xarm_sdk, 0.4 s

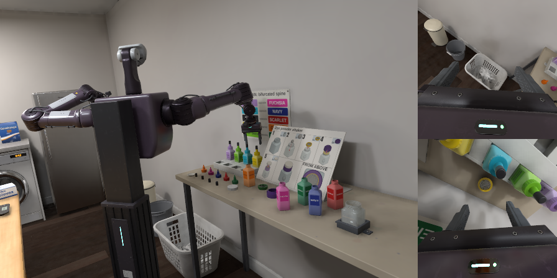R 625 -393 148, 17 -2 -98, 2 100 -2, 72. L 409 356 365, 79 -10 -61, -6 -99 9, 110. Base. Camera -1029 -757 509, 92 36 -18, 35 -93 -9
right.set_servo_cartesian([624.8, -393.0, 148.0, -178.9, 10.0, 178.8])
right.set_gripper_position(560)
left.set_servo_cartesian([409.1, 356.2, 364.5, 171.2, -52.2, 3.7])
left.set_gripper_position(850)
base.move(0.0, 0.0, 0.0)

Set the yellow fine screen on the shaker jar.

right.set_servo_cartesian([632.5, -398.6, 62.9, -180.1, 10.0, 173.3])
left.set_servo_cartesian([409.0, 356.1, 364.5, 171.2, -52.2, 3.7])
